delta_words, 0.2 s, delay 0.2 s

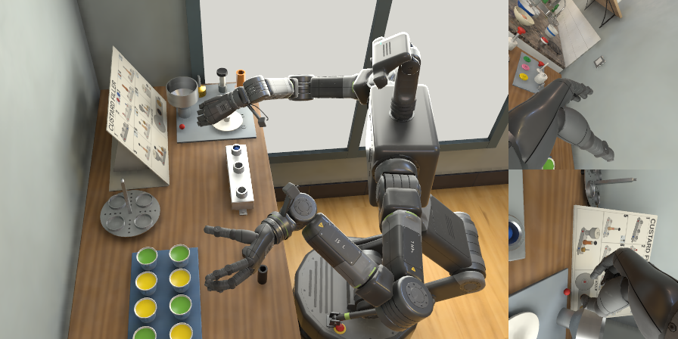R -144 1182 1317, -50 69 53, -72 0 -69, 19, tips 15 23 125, 15 71 125, 7 44 73, -10 40 66, -21 38 58. L -75 903 600, -100 -2 -9, -9 -3 100, 96, tips 15 12 123, 21 -106 124, 4 -106 125, -13 -107 122, -28 -104 102. Base. Camera 1302, 1 73 68, 100 -1 0

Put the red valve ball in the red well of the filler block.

R left 55 down 12 away 40 cw 18 close 1t500499500i500500500m500499501r500500500l500501501 L right 0 tipaway 0t500500500 B500500500
